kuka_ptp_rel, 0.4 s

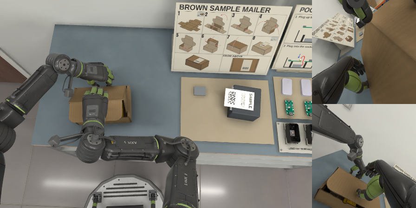R joints 47 12 -64 123 -3 -104 66, 455 17 203, 36 8 -93, 93 1 36, 52, tips 15 14 124, 21 80 126, 4 80 125, -13 81 122, -27 82 109. L joints 69 14 -77 50 100 -60 -58, 584 19 69, 0 0 -100, -12 99 0, 26, tips 15 -27 124, 21 -68 125, 4 -67 125, -12 -68 121, -27 -70 109. Torso joints 452. Base. Camera 187 -185 1014, 31 -1 -95, -4 -100 0

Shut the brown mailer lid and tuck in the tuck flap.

R: PTP_REL {A1 -1.84, A2 0.94, A3 -1.20, A4 -0.78, A5 -1.70, A6 2.35, A7 0.88}
R: GRIP(52.7)
L: PTP_REL {A1 0.00, A2 -0.04, A3 0.02, A4 -0.10, A5 0.01, A6 -0.03, A7 -0.05}
L: GRIP(25.9)
